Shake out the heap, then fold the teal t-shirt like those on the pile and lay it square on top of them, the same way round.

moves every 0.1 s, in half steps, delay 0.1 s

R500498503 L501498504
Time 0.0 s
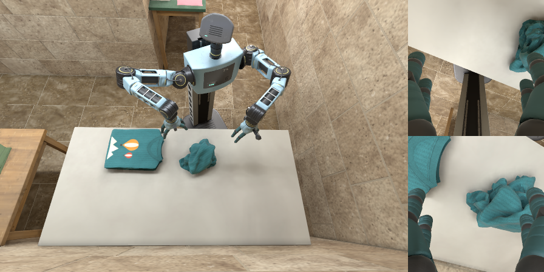C566 R464739363500600500591500541112t519434631i519566631m481566631r481434631e406689414 L562734356500600500409500459112t519566631i519434631m481434631r481566631e605691419

B500500495
B500500484
B500500467
R500500503 B500500452
B500500440
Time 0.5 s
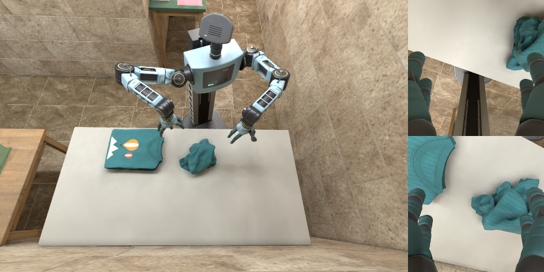C566 R455739368500600500594500533112t519434631i519566631m481566631r481434631e402689423 L553734353500600500406500467112t519566631i519434631m481434631r481566631e601691411

L500500503 B500500433
B500500429
B500500430
B500500436
B500500446
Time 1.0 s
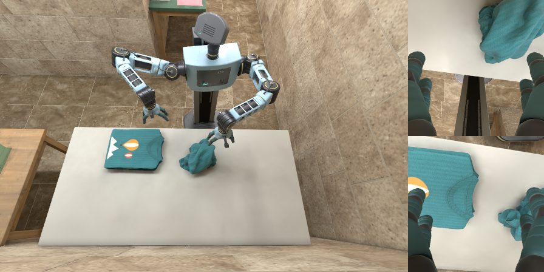C566 R432739386500600500600500509112t519434631i519566631m481566631r481434631e394689452 L523734347500600501400500491112t519566631i519434631m481434631r481566631e584691392

B500500458
B500500473
hold
hold
hold
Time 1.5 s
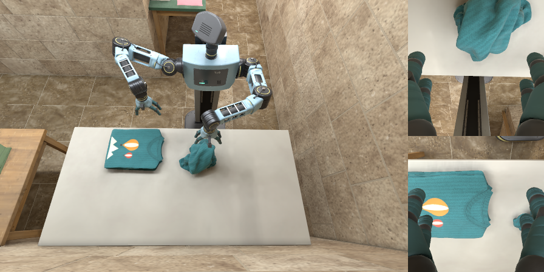C566 R425739394500600500600500501112t519434631i519566631m481566631r481434631e393689463 L512734347500600500400500500112t519566631i519434631m481434631r481566631e577691387

hold
hold
hold
R503498503
hold
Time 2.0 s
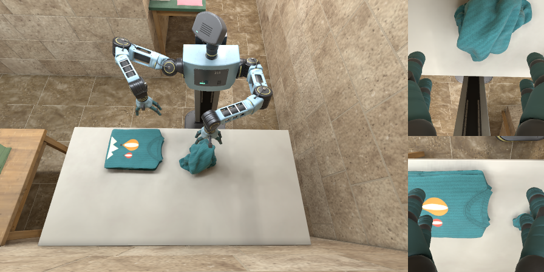C566 R425739394500600500600500501112t519434631i519566631m481566631r481434631e393689463 L512734347500600500400500499112t519566631i519434631m481434631r481566631e577691387

hold
hold
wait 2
R503492503e500494497 L503492503e497494500
R503482503e500484497 L503482503e497484500
R503468503e500470497 L503468503e497470500
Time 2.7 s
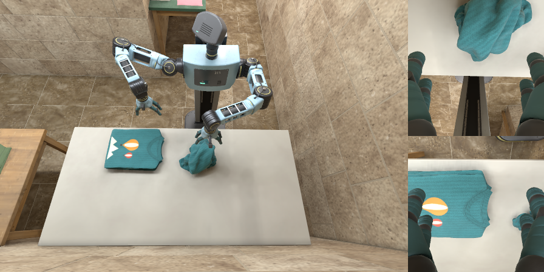C566 R425738394500600500600500501112t519434631i519566631m481566631r481434631e393688463 L512733347500600500400500499112t519566631i519434631m481434631r481566631e577690387

R503454503e499460496 L503456503e497458500
R501442502e499452496 L503442503e496448501
R501436502e499452496 L503438503e496446501
R501440502e499452496 L501440502e496448501
R503444503e499452496 L501444502e497450500
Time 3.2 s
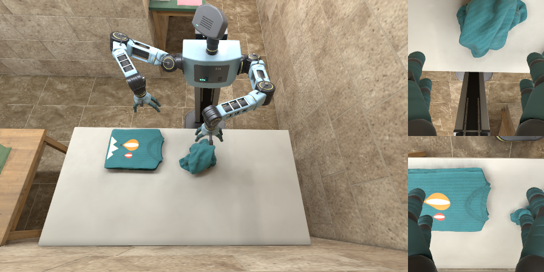C566 R425727394500600500600500501112t519434631i519566631m481566631r481434631e393679463 L512722347500600500400500499112t519566631i519434631m481434631r481566631e576680387

R503446503e497450497 L503446503e497448500
R503444503e499448498 L503446503e497446500
R503446503e500448497 L503446503e497448500
R503448503e500448497 L504448502e497450500
R503450503e500450497 L503450503e499452498
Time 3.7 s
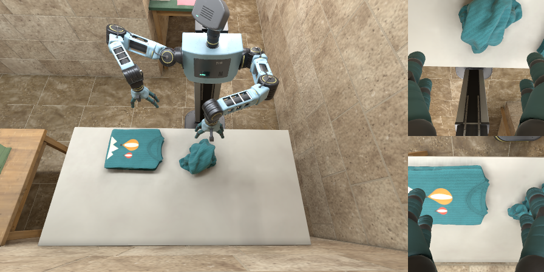C566 R425716394500600500600500501112t519434631i519566631m481566631r481434631e393668463 L512711347500600500400500499112t519566631i519434631m481434631r481566631e576669387

R503448503e499450498 L503448503e499450498
R503446503e497448497 L503446503e497446500
R503444503e500446497 L503444503e497444500
R501446502e500446497 L503448503e497448500
R501448502e500448497 L503448503e497450500
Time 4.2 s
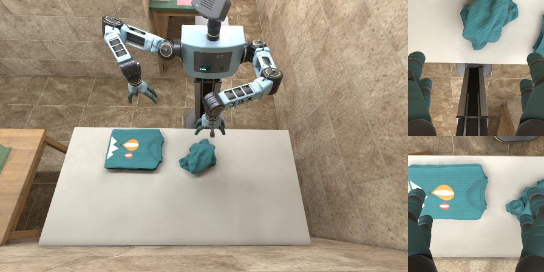C566 R425705394500600500600500501112t519434631i519566631m481566631r481434631e393657463 L512700347500600500400500499112t519566631i519434631m481434631r481566631e576658387

R503450503e499450498 L503450503e497450500
R503446503e497450497 L503446503e497448500
R503446503e499448498 L503446503e497446500
R503446503e499448496 L503446503e497448500
R503450503e499448498 L504450502e499450498
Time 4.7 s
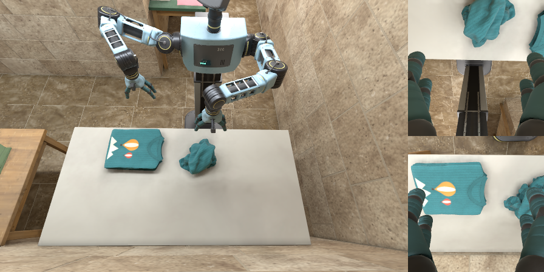C566 R425695394500600500600500501112t519434631i519566631m481566631r481434631e393647463 L512690347500600500400500499112t519566631i519434631m481434631r481566631e576648387

R503458503e499446498 L504458502e500452497
R503470503e499460498 L503470503e499464498
R503482503e500476500 L503484503
hold
hold
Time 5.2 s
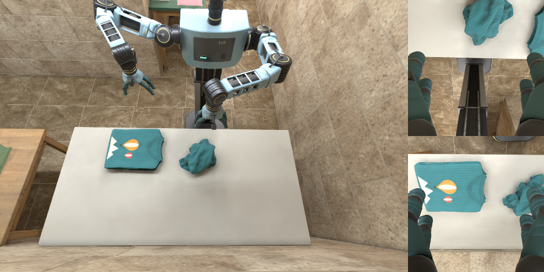C566 R425689394500600500600500501112t519434631i519566631m481566631r481434631e393639463 L512684347500600500400500499112t519566631i519434631m481434631r481566631e577641387

hold
L503502503t500499500i500501500m500501500r500499500
L501532504492500499500t500488500i500512500m500512500r500488500
L500566506484500500500t500488500
L500592506477500501500t500495500i500504500m500504500r500496500
L500604506474500501500t500488501i500520502m500520502r500480502
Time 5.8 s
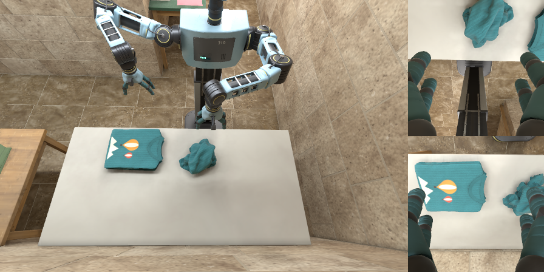C566 R425689394500600500600500501112t519434631i519566631m481566631r481434631e393639463 L512691347501600495400501499095t519555631i519444631m481444631r481556631e579644386

L498606507474502501500t500498500i500503500m500503500r500497500
L498608507474502501500t500485501i500523501m500523501r500477501
L495606507474502501500t500503499i500495498m500495498r500505498
L497608508474502501500t500505499i500493498m500493498
L498606507474500501500
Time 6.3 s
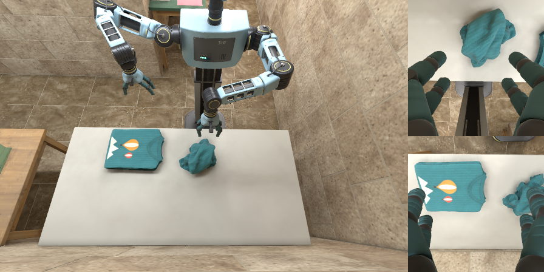C566 R425689394500600500600500501112t519434631i519566631m481566631r481434631e393639463 L511713347500597477400500500076t519548632i519455633m481455633r481545633e583651385

L498606507474500501500
L498606507474500501500
L497602505476502502500
L498572507483502502500r500501500
L500540506
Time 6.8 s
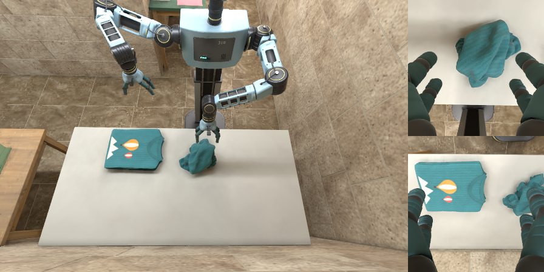C566 R425689394500600500600500501112t519434631i519566631m481566631r481434631e393639463 L510735348500592461400500500089t519553631i519448631m481448631r481552631e581660384

hold
hold
L503498503498500501500
hold
hold
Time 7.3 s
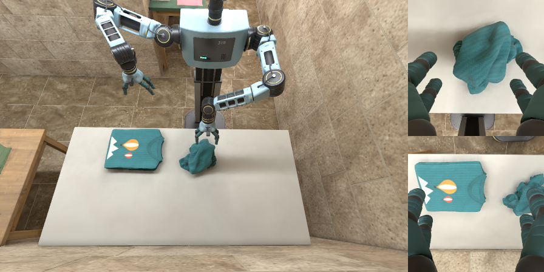C566 R425689394500600500600500501112t519434631i519566631m481566631r481434631e393639463 L509738348499591458400500501089t519553631i519448631m481448631r481553631e580661384

hold
L502526514504500499500
L500552531510500499500
L500576543514500498500
L499582548516500500500
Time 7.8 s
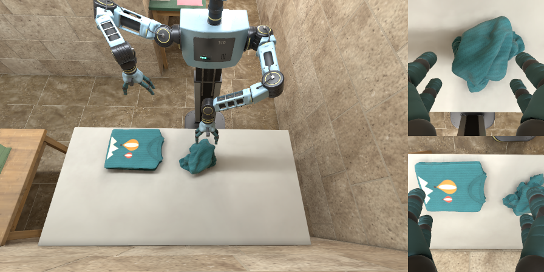C566 R425689394500600500600500501112t519434631i519566631m481566631r481434631e393639463 L509745351500592462400500500089t519553631i519448631m481448631r481553631e579664384

L499584548516500500500
L500582550516500500500
L500582550516500500500
L500582550516500500500
L499584548514500501500
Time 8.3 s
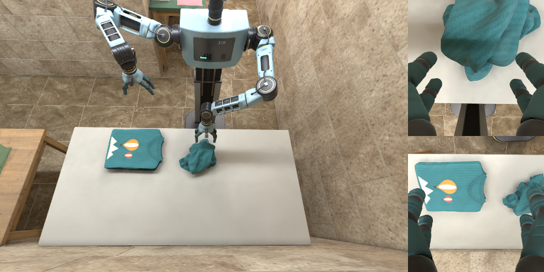C566 R425689394500600500600500501112t519434631i519566631m481566631r481434631e393639463 L509762361500596472400501500089t519553631i519448631m481448631r481553631e576674385

L499584548514500501500
L500580537514500501500
L501574526511500501500
L502570514508500501500
L502568511508500501500
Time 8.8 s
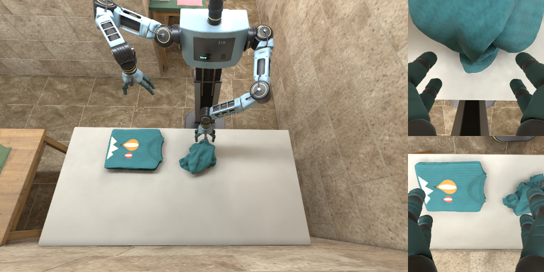C566 R425689394500600500600500501112t519434631i519566631m481566631r481434631e393639463 L508779368500598481400501500089t519553631i519448631m481448631r481553631e573684388

L502568509508500501500
L503566510
L502546509504500502500
L502524506
hold
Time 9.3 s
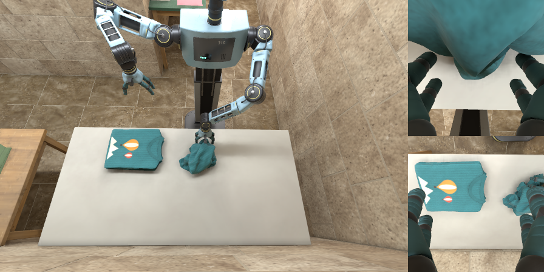C566 R425689394500600500600500501112t519434631i519566631m481566631r481434631e393639463 L508790369500599486400500500089t519553631i519448631m481448631r481553631e569692392

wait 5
L504498502
hold
hold
hold
hold
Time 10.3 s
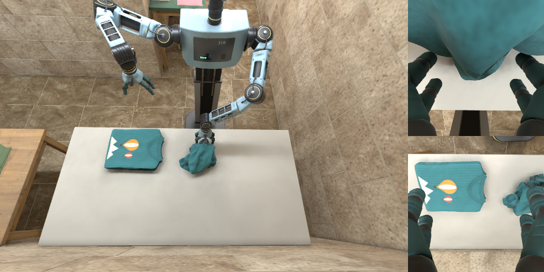C566 R425689394500600500600500501112t519434631i519566631m481566631r481434631e393639463 L509790369500599486400500500089t519553631i519448631m481448631r481553631e570692392

L501500502
L500506503
L500510503
L501512504
L503514503
L503514503
L501514502
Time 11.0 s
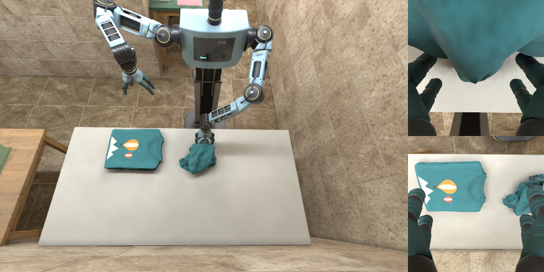C566 R425689394500600500600500501112t519434631i519566631m481566631r481434631e393639463 L509793370500599486400500500089t519553631i519448631m481448631r481553631e569693393

L501514502
L501514502
L501514502
L501514502
L501514502
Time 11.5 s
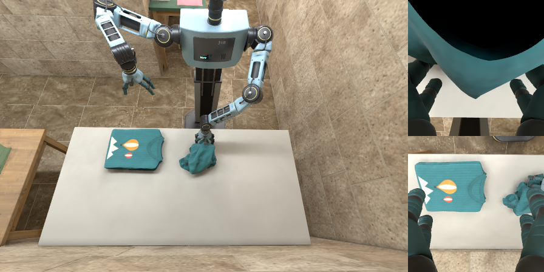C566 R425689394500600500600500501112t519434631i519566631m481566631r481434631e393639463 L508796370500599486400500500089t519553631i519448631m481448631r481553631e567695394

L501514502
L503514503
L503514503
L503514503
L501514502
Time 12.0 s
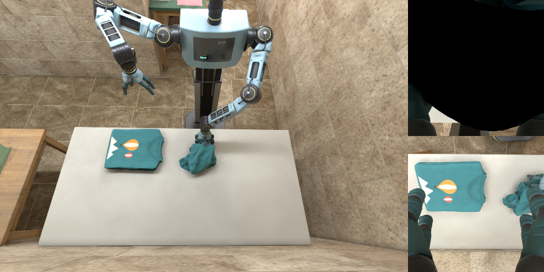C566 R425689394500600500600500501112t519434631i519566631m481566631r481434631e393639463 L508799370500599486400500500089t519553631i519448631m481448631r481553631e566697395

L501514502
L500514503
L500512503
L501508502
L501498502
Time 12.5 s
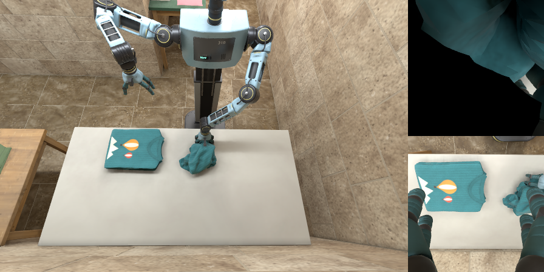C566 R425689394500600500600500501112t519434631i519566631m481566631r481434631e393639463 L508802370500599486400500500089t519553631i519448631m481447631r481553631e564699397

hold
hold
hold
hold
hold
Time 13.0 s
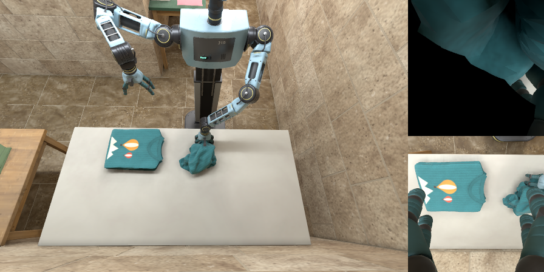C566 R425689394500600500600500501112t519434631i519566631m481566631r481434631e393639463 L508802370500599486400500500089t519553631i519448631m481447631r481553631e564699397

Lt500499500i500502500m500502500r500499500
L504494502t500495500i500505500m500506500r500495500
L504488502i500505500
Lt500495500i500505500m500506500r500495500
L501492502t500495500i500506500m500506500r500495500
Lt500495500i500506500m500506500r500495500
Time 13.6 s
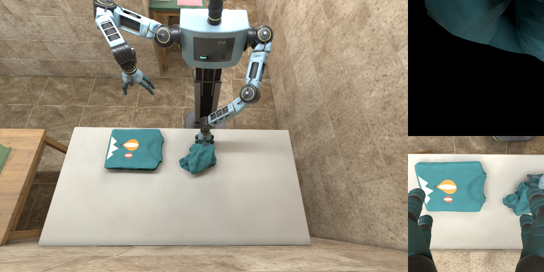C566 R425689394500600500600500501112t519434631i519566631m481566631r481434631e393639463 L508800369500599486400500500077t519547631i519454631m481454631r481547631e565698396

Lt500495500i500505500m500506500r500495500
Lt500495500i500505500m500506500r500495500
Lt500495500i500505500m500505500r500495500
Lt500495500i500505500m500505500r500495500
Lt500495500i500505500m500505500r500495500
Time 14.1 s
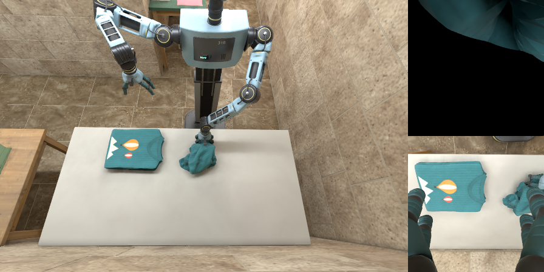C566 R425689394500600500600500501112t519434631i519566631m481566631r481434631e393639463 L508800369500599486400500500061t519539631i519461631m481462631r481540631e565698396

Lt500495500i500505500m500505500r500495500
Lt500495500i500505500m500505500r500495500
Lt500495500i500505500m500505500r500495500
Lt500495500i500505500m500505500r500495500
Lt500495500i500505500m500505500r500495500
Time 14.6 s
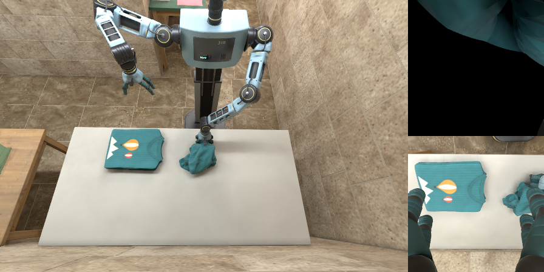C566 R425689394500600500600500501112t519434631i519566631m481566631r481434631e393639463 L508800370500599486400500500048t519532631i519468631m481469631r481533631e565698396

Lt500495500i500505500m500505500r500495500
Lt500495500i500505500m500505500r500495500
Lt500495500i500505500m500505500r500495500
Lt500494500i500505500m500505500r500495500
Lt500494500i500505500m500505500r500495500
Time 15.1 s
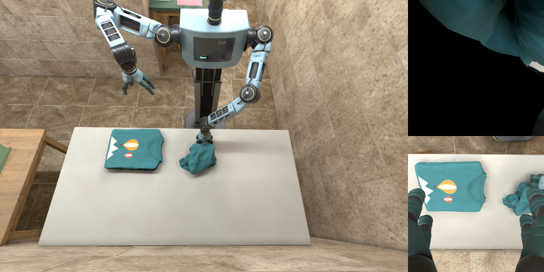C566 R425689394500600500600500501112t519434631i519566631m481566631r481434631e393639463 L508800370500599486400500500034t519524631i519474631m481476631r481526631e565698396

Lt500494500i500505500m500505500r500495500
Lt500494500i500505500m500505500r500495500
Lt500494500i500505500m500505500r500495500
Lt500494500i500505500m500505500r500495500
Lt500494500i500506500m500505500r500495500
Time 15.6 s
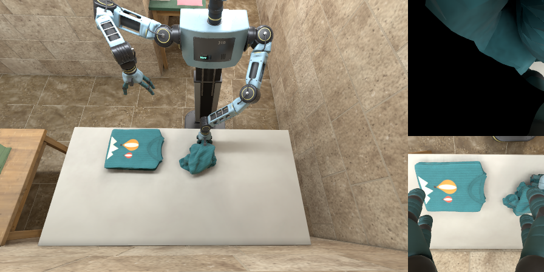C566 R425689394500600500600500501112t519434631i519566631m481566631r481434631e393639463 L508800369500599486400500500019t519516632i519480631m481483631r481519631e565698396

Lt500493499i500506499m500505500r500495500
Lt500493499i500506499m500505500r500495500
Lt500494499i500506499m500505500r500495500
Lt500494500m500505500r500495500
Lt500494500i500505500m500505500r500495500
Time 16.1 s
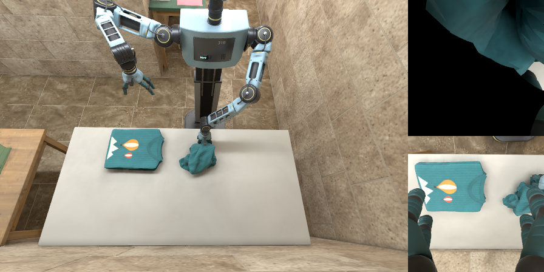C566 R425689394500600500600500501112t519434631i519566631m481566631r481434631e393639463 L508800369500599486400500500007t519508632i519485631m481489631r481512631e565698396

Lt500494500i500506500m500505500r500495500
Lt500498499i500507499m500506500r500495500
Li500503499m500506500r500495500
Lm500507499r500494499
Lr500493499
Lt500497499i500505498m500505498r500496498
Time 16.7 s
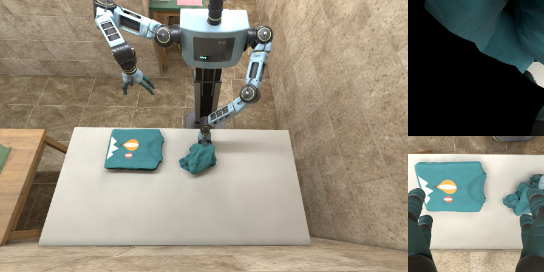C566 R425689394500600500600500501112t519434631i519566631m481566631r481434631e393639463 L508800369500599486400500500005t519507632i519486632m481493633r481509633e565698396

Lt500481489i500529485m500528482r500472483
Lt500468477i500546464m500545459r500455461
Lt500461465i500552444m500551438r500449440
Lt500462466m500550438
Li500551445m500549439
Lm500547441r500452442
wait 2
L501494502
R500498503494494500500 L504468499
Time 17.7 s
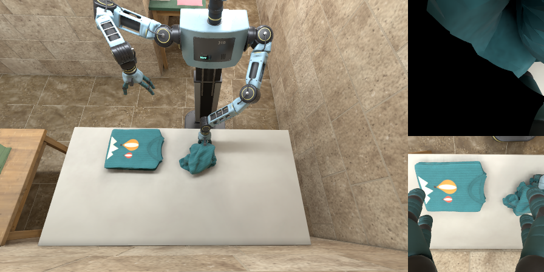C566 R425689394500600500600500501112t519434631i519566631m481566631r481434631e393639463 L508800370500599486400500500001t519505631i519488631m481498631r481506631e565698396

R495498504490490498500 L506438495497500500500
R494496505486484499500 L508416493
R494496505486484499500 L508406493494500500500
R494496505486482499500 L509402492
R491496505486482499500 L508402491494500500500
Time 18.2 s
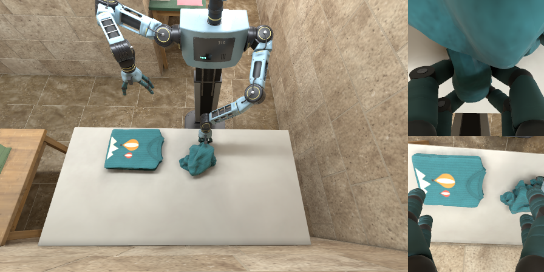C566 R424689394501600493600499509112t519434631i519566631m481566631r481434631e395637470 L509787368500599483400500500001t519505631i519488631m481498631r481506631e572688390

R490496503485482497500 L508402491
R491498502485482497500 L508402491494500500500
R493498504485484497500 L508402491
R494496505486484499500 L508404491494500500500
R494496505485482497500 L518404487492500499500
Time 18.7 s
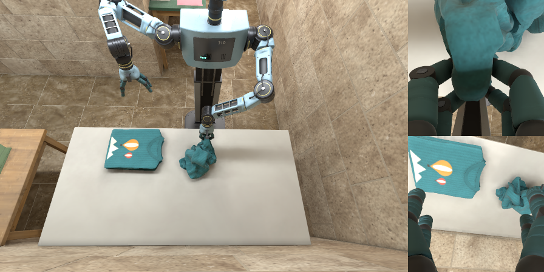C566 R422688394505598483598499522112t519434631i519566631m481566631r481434631e398638478 L510767366500598480400500500001t519505631i519488631m481498631r481506631e579677386

R494498505484480493500 L525406483489500499500
R494498505484478490500 L533406480486500499500
R495498504485478489500 L537406479484500500500
R497498505485478489500 L539406477484500500500
R497500505485478489500 L539406477483500499500e544442505
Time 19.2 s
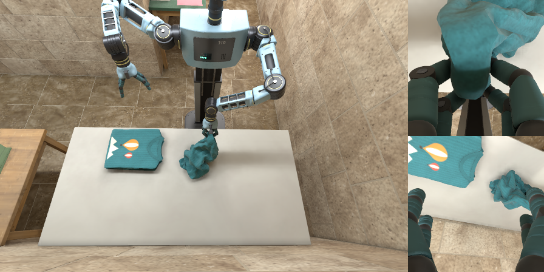C566 R420688394514596474593497536112t519434631i519566631m481566631r481434631e400640485 L516747362500596471400500501001t519505631i519488631m481498631r481506631e588665385

R497500505485478489500 L537406479483500499500e538440507
R494500505485478489500e505524522 L537406479483500499500e539442511
R494498505485478489500 L537406479483500499500e539444514
R494500505484480490500 L537408479483500499500
R497498505484478490500 L537406479483498502500
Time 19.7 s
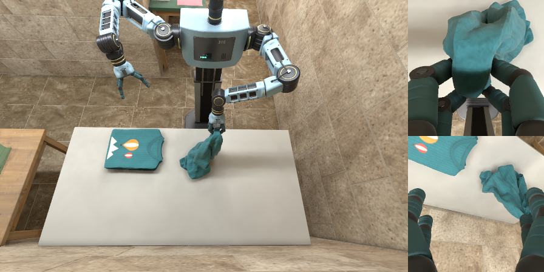C566 R419688395526591467586494551112t519434631i519566631m481566631r481434631e402645490 L523728356500592460400500501001t519505631i519488631m481498631r481506631e597654388

R497498505485478489500 L539406477483498502500
R497498505485478489500 L539406477483498499500
R495500504485478489500 L537406479483500499500
R495500504485478489500 L537406479483500499500
R495500504485478489500 L537406479482500500500
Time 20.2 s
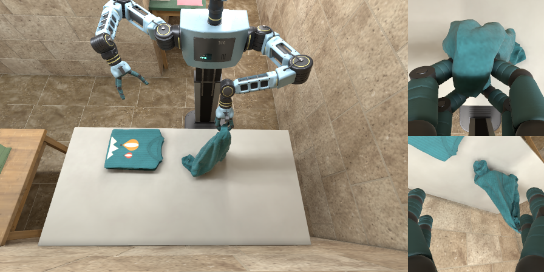C566 R418688395539584462576494564112t519434631i519566631m481566631r481434631e402650492 L530709351500586450400500500001t519505631i519488631m481498631r481506631e605645393

R495500504485480489500 L537406479482500500500
R495500504485480489500 L537406479482500500500e532464531
R495498504485478489500 L537406479483500499500e528466529
R495500504485478489500 L539406477483500499500e529468531
R495500504485478489500 L539406477483500499500e529474531
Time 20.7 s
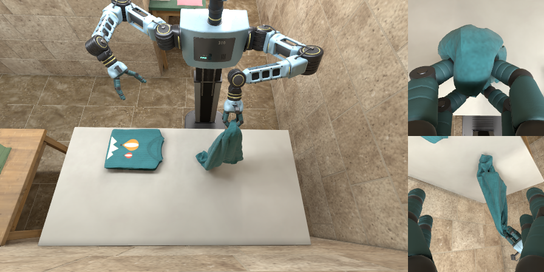C566 R417688395551576461565495576112t519434631i519566631m481566631r481434631e402654492 L537690346500580440400500501001t519505631i519488631m481498631r481506631e612638399

R495500504485478489500 L539406477483500502500e527476532
R497498503484478490500 L537406479483500502500
R497498503487480490500 L536412480484500500500
R498500504489486493500 L526436488487500500500
L516464494492498499500
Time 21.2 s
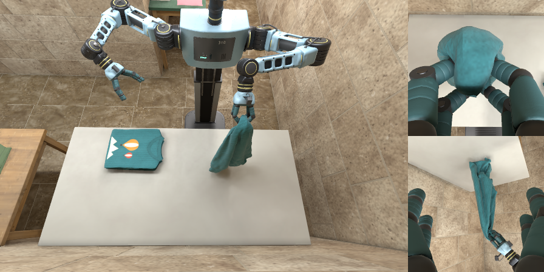C566 R416688395563568462552499585112t519434631i519566631m481566631r481434631e400657490 L545671341499572431400500501001t519505631i519488631m481498631r481506631e617634405

hold
hold
hold
hold
hold
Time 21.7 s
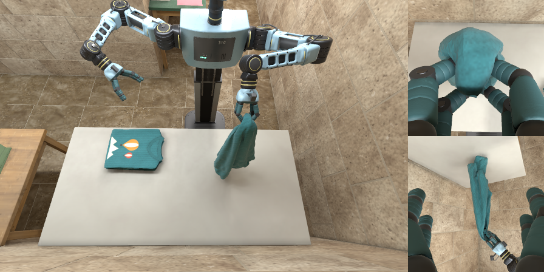C566 R416688395564567462551500586112t519434631i519566631m481566631r481434631e400658490 L546668340500571429400500500001t519505631i519488631m481498631r481506631e617634405

R504496505
R505496506
L504500505
hold
hold
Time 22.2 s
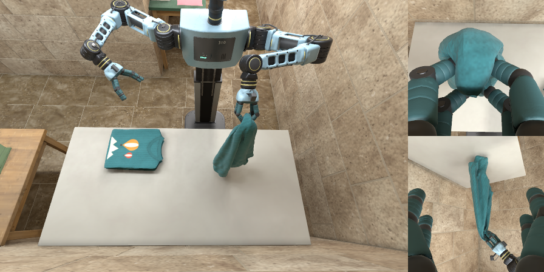C566 R416688396564567462551500586112t519434631i519566631m481566631r481434631e400658491 L546668340500571429400500500001t519505631i519488631m481498631r481506631e618634405

L503498503
hold
hold
hold
hold
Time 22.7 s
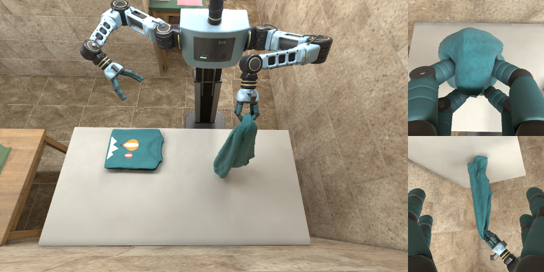C566 R416688396564567462551500586112t519434631i519566631m481566631r481434631e400658491 L546668340500571429400500500001t519505631i519488631m481498631r481506631e617634405

hold
hold
hold
hold
hold
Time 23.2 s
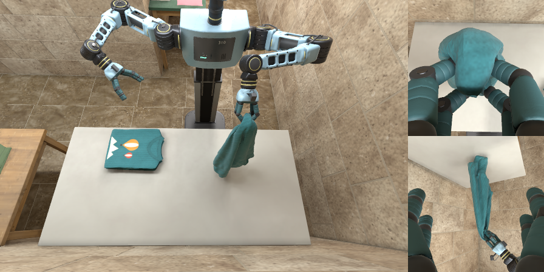C566 R416688396564567462551500586112t519434631i519566631m481566631r481434631e400658491 L546668340500571429400500500001t519505631i519488631m481498631r481506631e617634405

hold
hold
hold
hold
hold
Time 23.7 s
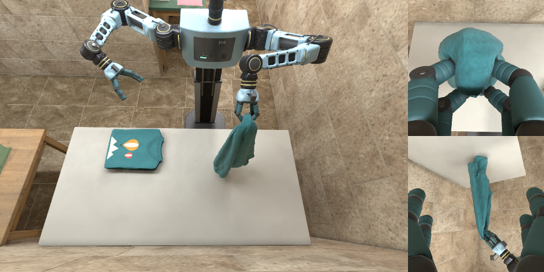C566 R416688396564567462551500586112t519434631i519566631m481566631r481434631e400658491 L546668340500571429400500500001t519505631i519488631m481498631r481506631e617634405

hold
hold
L506458500493500501500
L509420495487502500500
L512386492483502502500
L512378492482500500500
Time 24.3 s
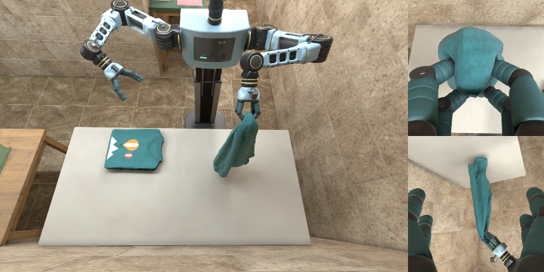C566 R416688396564567462551500586112t519434631i519566631m481566631r481434631e400658491 L546661339500568427400500500001t519505631i519488631m481498631r481506631e618632407

L513374491482500500500e493464519
L512374490482500500500e490462519
L512374490480500501500
L512374490480500501500
L513376491479500500500
